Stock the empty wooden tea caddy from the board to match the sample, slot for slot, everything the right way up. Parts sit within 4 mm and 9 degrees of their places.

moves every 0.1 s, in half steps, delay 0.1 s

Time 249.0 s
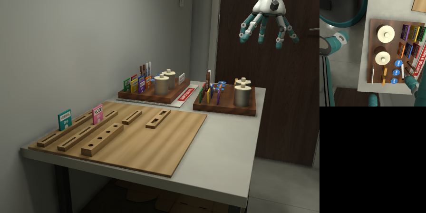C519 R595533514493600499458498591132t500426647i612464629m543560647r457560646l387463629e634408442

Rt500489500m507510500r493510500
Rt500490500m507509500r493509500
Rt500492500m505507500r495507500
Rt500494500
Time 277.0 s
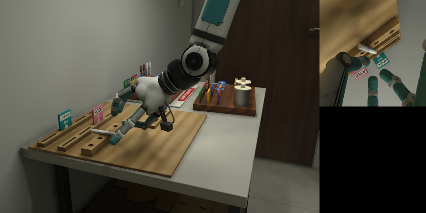C519 R482573433424560527444420521026t500479647i612464629m512517646r488517646l389464631e568442423

hold
hold
R502530500
R502558500
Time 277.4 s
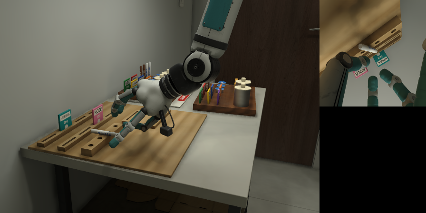C519 R482574434424559528445419520026t500479647i612464629m512517646r488517646l389464631e567444423

R500558500
R498540502
R492520507
R483506509
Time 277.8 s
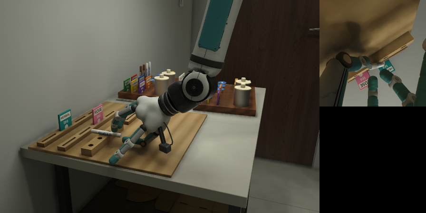C519 R481586434424559528445419520026t500479647i612464629m512517646r488517646l389464631e562452422

R475498510
R473498512
R483498509
hold
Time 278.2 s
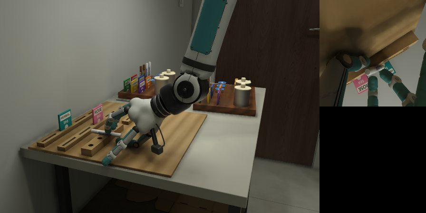C519 R475586436424559528445419520026t500479647i612464629m512517646r488517646l389464631e561454424

Rl498499498
Rl498499497
R502496500500498502500t500503500m499499500r501499500l498499498
R506492500503498508500t500506500m497496500r503496500
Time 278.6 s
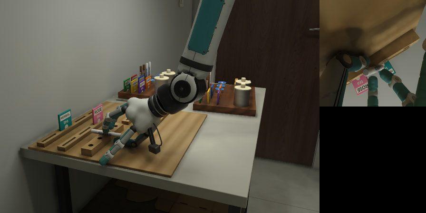C519 R475586436424559527445419520025t500479647i612464629m512517646r488517646l388464630e561454424

R510486499505500514500
R512484497505500518500t500506500m497496500r503496500l499500499
R512484497505500518500t500506500m497496500r503496500
R512484497507500518500t500506500m497496500r503496500
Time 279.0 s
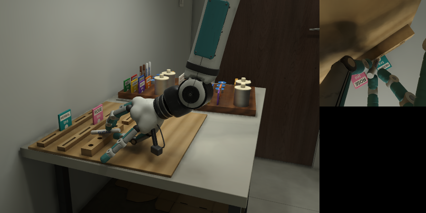C519 R477583435417548529454413516013t500486647i612464629m509512647r491513647l387463629e560455422

R510484499507500518500t500506500m497496500r503495500
R508490499t500503500m497495500r503495500
R504496500500500504500t500504497m498497498r502497498l501500501
Rt500508494i495501504m496495495r504495495l504501504
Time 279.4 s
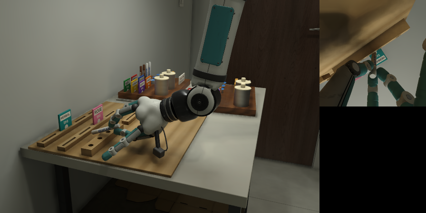C519 R478581435414541530461409514008t500489648i612464629m508510648r492510648l387463629e560457421

Rt500510493i494502505m495494494r505494494l506502505
Rt500509495i494502505l506502506
R502496502t500507496i494502505m496494496r504494496l506502505
Ri494502505l506502505
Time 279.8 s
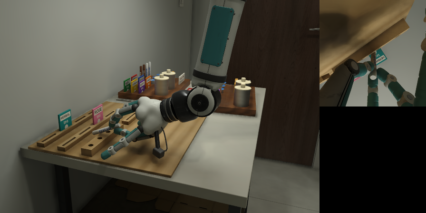C519 R478581435414541530462409514007t500490646i606465635m507510646r493511647l394465635e560457421

Ri494502504l506502505
Ri494502504l506502504
Ri494502504l503501502
Ri493502504
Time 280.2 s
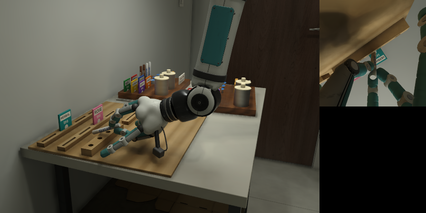C519 R478580435414541530462409514007t500490647i599468640m507510646r493510647l401468640e560457421

Ri493502504l503501502
Ri494502504l504501502
R502488502i494502503
R502476502
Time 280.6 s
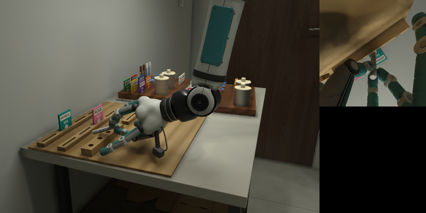C519 R478580435414541530462409514007t500490647i592470644m507510646r493510647l404469642e560456421

R502460500i499501500l504501502
R502446500i499500500l504502502
R502428500
R502420502498500498500l503501502
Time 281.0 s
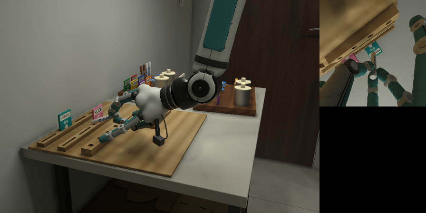C519 R478568435414541530462409514007t500490647i589471645m507510646r493510647l408470644e565447422

R504442502489498491500r505494496l503501501
R506472502481496483500
R506486502476496480500
R506488502476496478500
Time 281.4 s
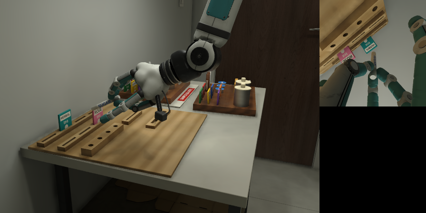C519 R479561435418553523452416524007t500490647i589471645m507510646r493510647l411471645e574435426

R506488500478494478500
R506488502480494477500
R506488502482496475500
R506488500482496475500
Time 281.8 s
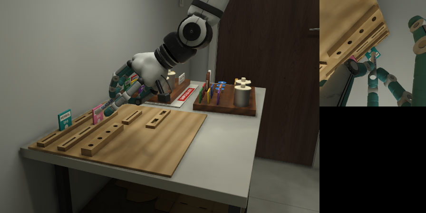C519 R480559434429569511437430533007t500490647i589471645m507510646r493510647l411471645e579430431

R506486500484496477500
R506488502486496475500
R504488500488496475500
R506490500490496475500
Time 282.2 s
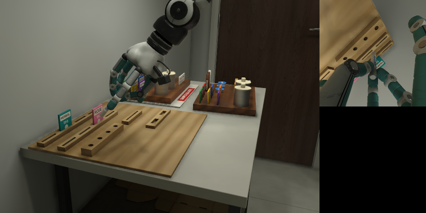C519 R481557434443582500424447538007t500490647i589471645m507510646r493510647l411471645e582427434

R506490500492496475500
R506488502494496472500
R506488502496496472500
R506490500498496472500m495495496
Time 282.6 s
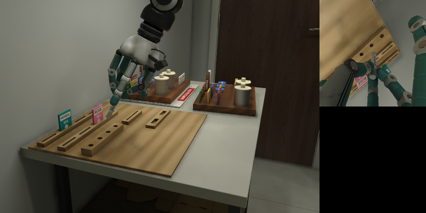C519 R482555433460592495414465538007t500490647i589471645m507510646r493510647l411471645e581428436

R506490498500496472500
R504488498500496472500
R504490500502498472500
R506490500506498471500
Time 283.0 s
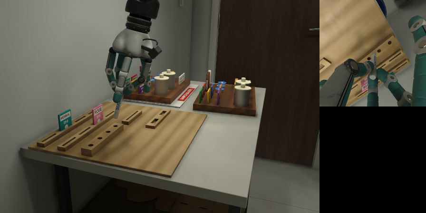C519 R483554433481598495408484535007t500490646i589471645m507510646r493511647l411471645e577431436

R506490498508498471500
R504490498508498473500
R504494500507498483500
R504496502504500494500
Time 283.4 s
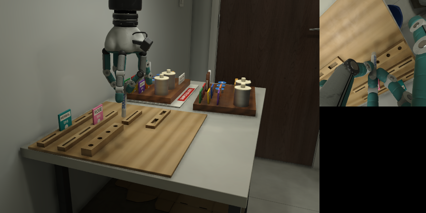C519 R484553433500600500406499534007t500490646i589471645m507510646r493511647l411471645e572436434

hold
hold
R507480510
R514462523
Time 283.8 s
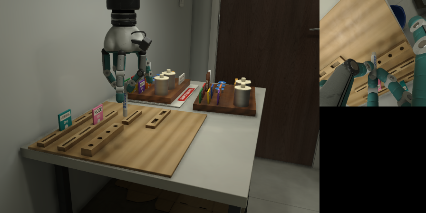C519 R485551433500600501406500534007t500490646i589471645m507510646r493511647l411471645e573436434

R530454550
R544460577
R553468596500498500500
R558476604500498498500
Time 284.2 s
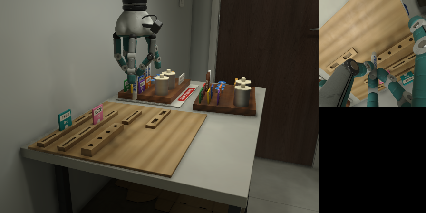C519 R493543448500600500406500533007t500490646i589471645m507510646r493511647l411471645e581428440

R558482606
R558486606
R560490606500498500500
R560492606
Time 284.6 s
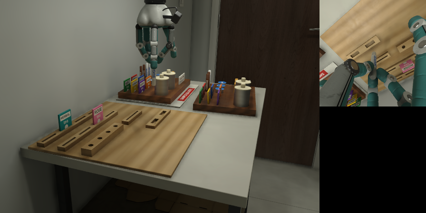C519 R506540472500600500405500532007t500490646i589471645m507510646r493511647l411471645e589423449

R560492608502498498500
R560494608
R558496606502498498500
R558498606
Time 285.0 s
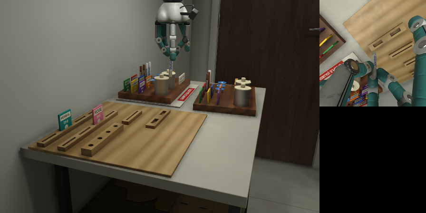C519 R518539495501600500405501531007t500490646i589471645m507510646r493511647l411471645e595422457

R560498606502498500500
R560498608
R560498606500498498500
R558498606500498498500
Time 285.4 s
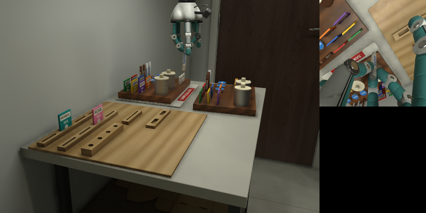C519 R531539519502600500404502530007t500490646i589471645m507510646r493511647l411471645e599422465

R558498606502498498500
R560498606
R560498606502498500500
R558498606
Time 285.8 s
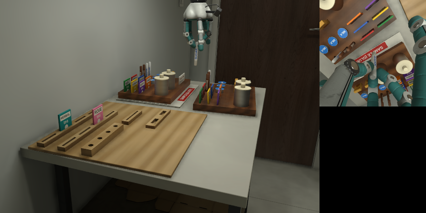C519 R544539543502600500404502528007t500490646i589471645m507510646r493511647l411471645e602426476

R558500604
R558502604502498498500
R558512602
R553528594
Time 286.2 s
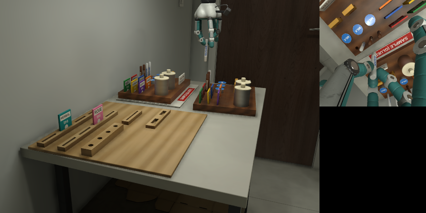C519 R557540566503600500404503527007t500490646i589471645m507510646r493511647l411471645e604433488

R539562569
R525590542
R511594519
R505580508
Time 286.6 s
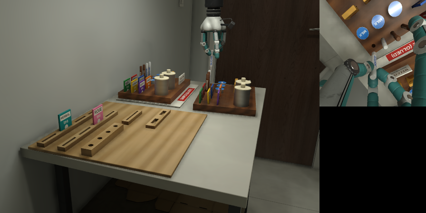C519 R563557577503600500404503527007t500490646i589471645m507510646r493511647l411471645e603445499

R504560500
R502540498
R502518496
hold
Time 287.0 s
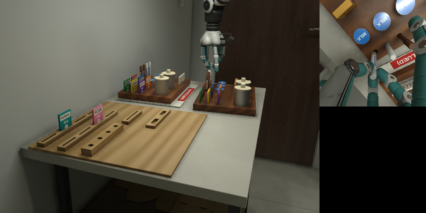C519 R563567578503600501404503527007t500490646i589471645m507510646r493511647l411471645e602450501

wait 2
R500498498
R500498496
R498500494
R498504494
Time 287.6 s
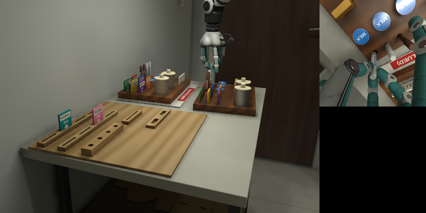C519 R563567577503600501404503527007t500490646i589471645m507510646r493511647l411471645e602450501

R500508496
R502508498t500506497r506493495
R502508498
R502510498
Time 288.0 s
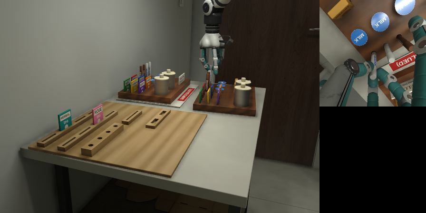C519 R562569577503600501404503527007t500490647i589471645m507510646r493510646l411471645e601451502

R502510498
R502508498
R502508498
hold
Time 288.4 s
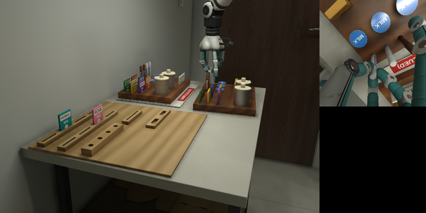C519 R563572577503600501404503527007t500490647i589471645m507510646r493510646l411471645e601452502

R500500498
hold
hold
hold
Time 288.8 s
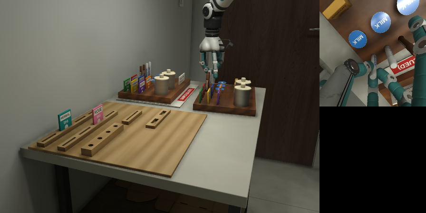C519 R562573577503600501404503527007t500490647i589471645m507510646r493510646l411471645e601452503

hold
hold
R500498494
hold
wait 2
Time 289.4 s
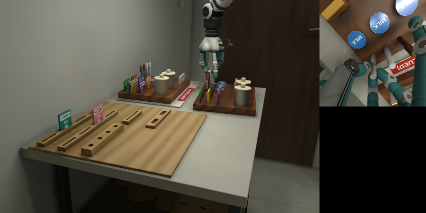C519 R562573577503600501404503527009t500489647i589471645m508511647r492511647l411471645e601452502

Rt500504498m498497499r503496498
Rt500501500m500499500r500499500
R502498498t500499500m500501500r500501500
R502500498r500501500
Rt500499499m500501499r500501499
Rt500499500m501501500r499501500
Rt500495500m503504500r497504500
Rt500492500i511497494m504506500r496506500l489496494
